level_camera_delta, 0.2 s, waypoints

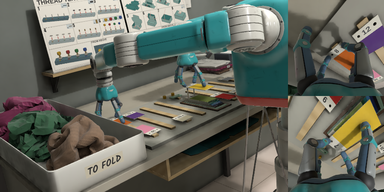R 139 361 1384, 1 100 1, -76 1 -65, 42, tips 0 -27 123, 77 0 121, 0 28 123, -76 0 121. L -184 423 1252, 0 100 1, 77 0 64, 42, tips 0 27 122, 76 0 121, 0 -29 122, -81 0 120. Base. Camera 456, -4 27 96, 99 13 0

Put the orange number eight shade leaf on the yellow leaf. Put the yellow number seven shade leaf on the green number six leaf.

R500500501500500500485t500514494i500500500m500480491r500500500 L500503500500500500485t500488496i500500500m500518493r495500497 B500500500
